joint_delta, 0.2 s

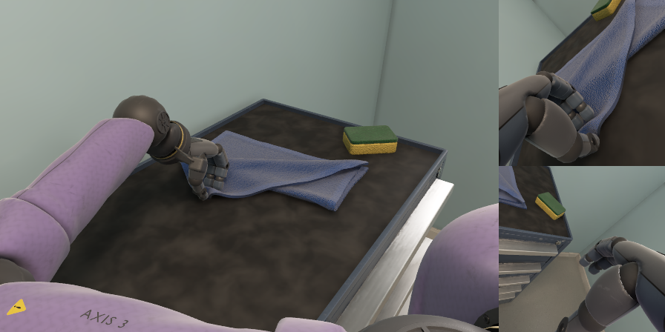R joints 124 40 -77 138 -92 100 -84, 372 -132 162, 0 0 -100, 100 0 0, 83, tips 17 -11 104, 26 92 107, 7 92 107. L joints 84 70 -72 96 94 -54 -13, 562 369 17, 7 -5 -100, -82 57 -8, 16, tips 17 -22 105, 26 -53 107, 7 -53 107. Torso joints 294. Camera -2 353 407, 84 -8 -53, -11 -99 -2

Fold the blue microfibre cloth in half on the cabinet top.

L498494499495497502501491t500496500i500506500m500506500
